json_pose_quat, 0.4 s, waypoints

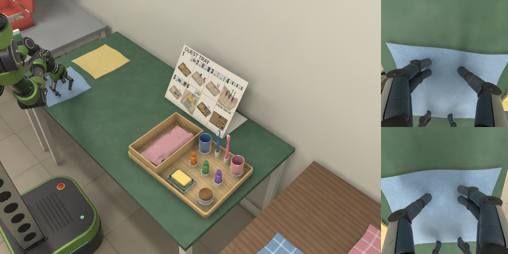R 377 254 32, 0 0 -100, -100 0 0, 50, tips 0 -34 146, 12 33 147, -12 33 147. L 377 425 32, 0 0 -100, 100 0 0, 50, tips 0 34 146, 12 -33 147, -12 -32 147. Base. Camera -57 -1333 1312, 44 53 -72, 77 -64 0
{"right": {"position": [0.377, 0.254, 0.032], "rotation": [0.000, -0.707, 0.707, 0.001], "gripper": 0.050, "thumb": [0.000, -0.034, 0.146], "index": [0.012, 0.033, 0.147], "middle": [-0.012, 0.033, 0.147]}, "left": {"position": [0.377, 0.425, 0.032], "rotation": [0.001, 0.707, 0.707, 0.002], "gripper": 0.050, "thumb": [0.000, 0.034, 0.146], "index": [0.012, -0.033, 0.147], "middle": [-0.012, -0.032, 0.147]}, "base": [0.000, 0.000, 0.000]}

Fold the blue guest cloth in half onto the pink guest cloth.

{"right": {"position": [0.377, 0.254, 0.020], "rotation": [0.001, -0.707, 0.707, 0.002], "thumb": [0.000, -0.033, 0.146]}, "left": {"position": [0.377, 0.424, 0.019], "rotation": [0.001, 0.707, 0.707, 0.003], "thumb": [0.000, 0.033, 0.146]}}
